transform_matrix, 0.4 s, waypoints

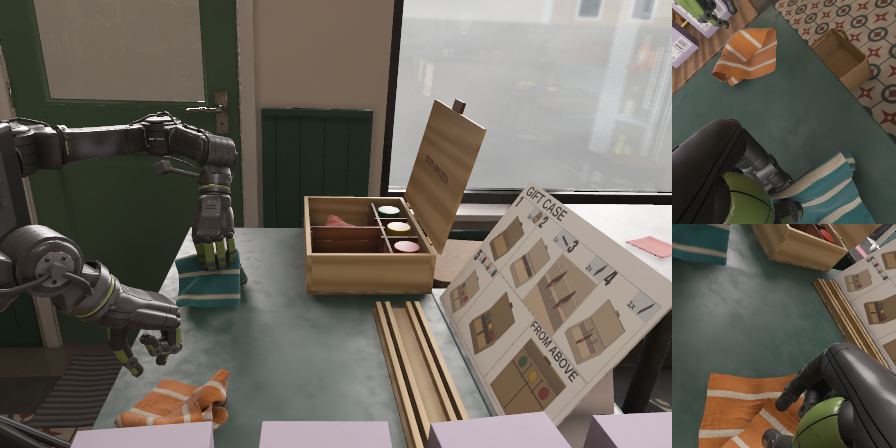R 421 -254 902, 0 1 -100, 77 64 0, 8, tips 15 30 124, 16 63 125, 6 44 74, -10 40 66, -22 39 60. L 448 77 881, 0 13 -99, -1 99 13, 0, tips 14 -34 125, 19 -48 125, 4 -50 125, -12 -47 122, -28 -49 109. Base. Camera 614 -832 1347, 9 92 -38, 100 -8 4
right matrix: -0.636 0.771 0.000 0.421 0.771 0.636 0.005 -0.254 0.004 0.003 -1.000 0.902; gripper: 0.008; thumb: 0.015 0.030 0.124; index: 0.016 0.063 0.125; middle: 0.006 0.044 0.074; ring: -0.010 0.040 0.066; little: -0.022 0.039 0.060
left matrix: -1.000 -0.006 -0.001 0.448 -0.006 0.992 0.130 0.077 0.000 0.130 -0.992 0.881; gripper: 0.000; thumb: 0.014 -0.034 0.125; index: 0.019 -0.048 0.125; middle: 0.004 -0.050 0.125; ring: -0.012 -0.047 0.122; little: -0.028 -0.049 0.109
base: 0.000 0.000 0.000

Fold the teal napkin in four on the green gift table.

right matrix: -0.636 0.771 -0.001 0.421 0.771 0.636 0.006 -0.254 0.005 0.003 -1.000 0.902; thumb: 0.016 0.030 0.124; index: 0.015 0.063 0.125; middle: 0.006 0.043 0.074
left matrix: -1.000 -0.004 -0.007 0.447 -0.006 0.953 0.302 0.092 0.005 0.302 -0.953 0.900; thumb: 0.017 -0.057 0.117; index: 0.019 -0.037 0.121; middle: 0.004 -0.046 0.123
